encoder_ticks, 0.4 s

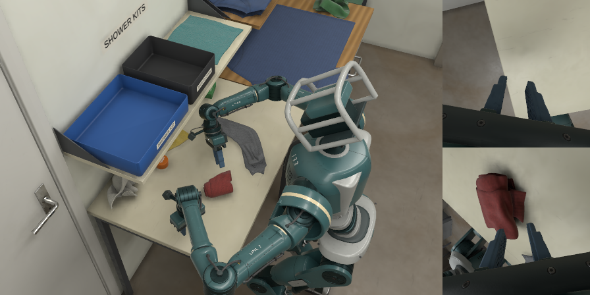R joints 75 27 -79 86 -74 87 10, 430 -42 854, -37 35 -86, 63 -59 -51, 34. L joints 100 70 -101 120 -90 83 -155, 398 289 890, 7 -3 -100, -42 -91 0, 30. Torso joints 318. Base. Camera -55 982 2255, 28 -59 -76, -91 -41 -1
2901,2359,1149,3022,1211,3043,2162,34,3187,2841,901,3415,1027,2991,286,30,318,0,0,2048

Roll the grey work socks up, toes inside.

2953,2436,1102,3236,1087,3025,2363,34,3187,2841,901,3416,1027,2991,287,30,318,0,0,2048
